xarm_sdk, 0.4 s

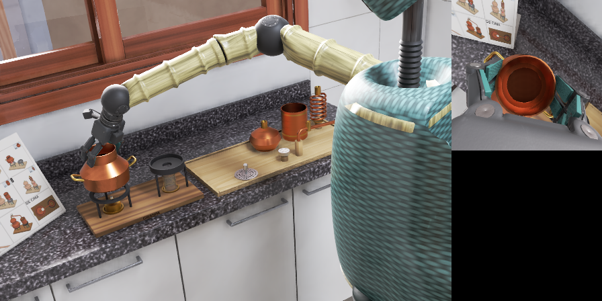R 952 172 1144, 53 5 -85, 9 -100 0, 93. Base. Camera -417 1027 1896, 62 -64 -45, -74 -66 -9
arm.set_servo_cartesian([951.7, 172.4, 1143.6, -179.7, -31.9, 5.3])
arm.set_gripper_position(710)
base.move(0.0, 0.0, 0.0)

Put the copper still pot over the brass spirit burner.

arm.set_servo_cartesian([951.2, 172.4, 1115.6, -179.6, -31.8, 5.3])
arm.set_gripper_position(628)
